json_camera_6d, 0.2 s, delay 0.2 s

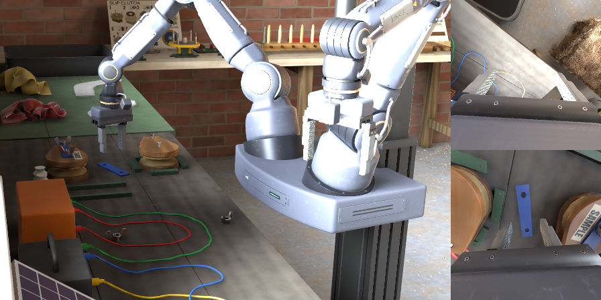R -324 -10 2152, -3 96 29, -76 16 -62, 50. L 202 19 1372, -3 96 29, 76 21 -61, 110. Base. Camera 695, 3 -96 -29
{"right": {"position": [-0.324, -0.010, 2.152], "rotation": [0.644, 0.238, -0.727, -0.764, 0.165, -0.624], "gripper": 0.050}, "left": {"position": [0.202, 0.019, 1.372], "rotation": [0.646, -0.203, 0.735, 0.762, 0.211, -0.612], "gripper": 0.110}, "base": [0.000, 0.000, 0.000]}

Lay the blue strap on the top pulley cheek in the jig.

{"right": {"position": [-0.323, -0.001, 2.155], "rotation": [0.643, 0.242, -0.727, -0.765, 0.160, -0.623], "gripper": 0.050}, "left": {"position": [0.202, 0.019, 1.372], "rotation": [0.646, -0.203, 0.735, 0.762, 0.212, -0.612], "gripper": 0.110}, "base": [0.000, 0.000, 0.000]}
